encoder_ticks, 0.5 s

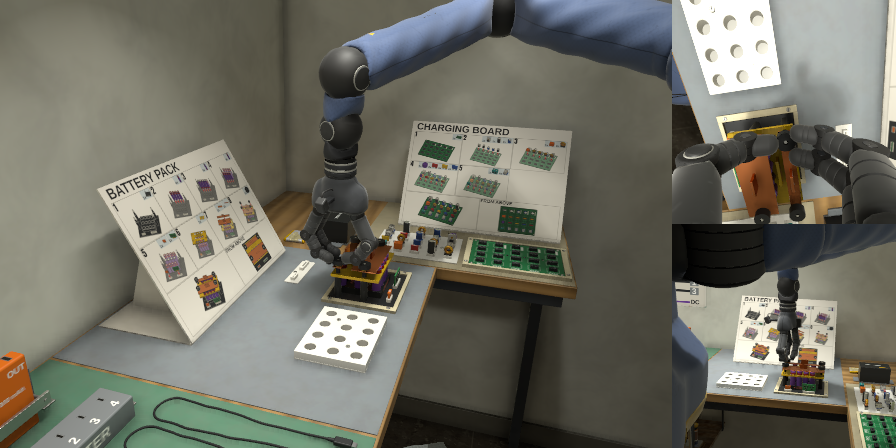R joints 106 45 -116 109 -75 4 165, 727 -293 885, 1 -3 -100, 98 -22 1, 12, tips 0 -18 158, 15 16 160, -15 17 161. Torso joints 661. Base. Camera 459 615 1320, 27 -90 -35, -96 -30 1
3252,2563,734,3286,1198,2098,3922,12,0,-18,158,15,16,160,-15,17,161,661,0,0,2048

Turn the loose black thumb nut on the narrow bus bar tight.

3254,2561,730,3287,1199,2099,3852,9,0,-17,158,15,15,160,-15,16,160,661,0,0,2048
